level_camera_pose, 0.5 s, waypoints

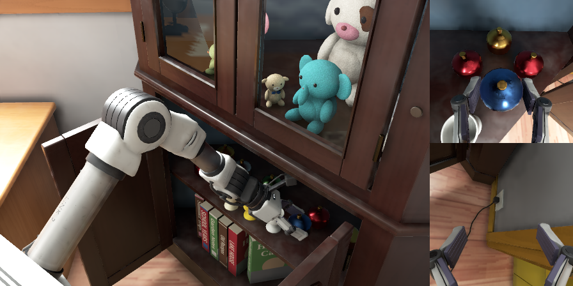R 309 851 137, 28 71 64, 90 -43 9, 96. L 194 788 682, 77 64 -4, -5 0 -100, 58. Camera 867, -1 62 79, 100 2 0
R577713284528571564590457509096 L548697421577564496495500400058

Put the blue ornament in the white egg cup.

L539690431573566518524500403054
